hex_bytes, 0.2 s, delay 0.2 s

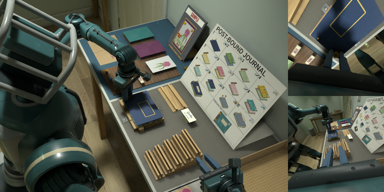R 181 838 558, -37 30 88, 92 -4 40, 18. L -62 960 950, -1 100 1, -58 0 -82, 20. Base. Camera 1021, 0 71 70, 100 0 0

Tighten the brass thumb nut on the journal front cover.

800800800800800800D577FF800800802811322AF7800800800
